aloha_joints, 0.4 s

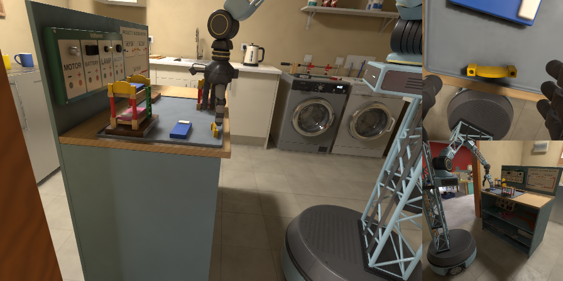R joints -55 50 -31 100 36 40 60, 641 360 909, 2 -1 -100, 56 -83 2, 133, tips 0 -80 176, 30 77 178, 0 77 178, -30 77 178. Torso joints 577. Base. Camera 317 1088 1139, 38 -83 -40, -89 -44 8
[-0.959, 0.868, -0.548, 1.750, 0.629, 0.696, 1.055, 0.88, 0.000, -0.080, 0.176, 0.030, 0.077, 0.178, 0.000, 0.077, 0.178, -0.030, 0.077, 0.178, 0.577, 0.000, 0.000, 0.000]

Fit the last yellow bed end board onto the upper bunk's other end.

[-0.941, 0.903, -0.526, 1.741, 0.641, 0.679, 1.047, 0.75, 0.000, -0.069, 0.176, 0.030, 0.067, 0.178, 0.000, 0.067, 0.178, -0.030, 0.067, 0.178, 0.577, 0.000, 0.000, 0.000]
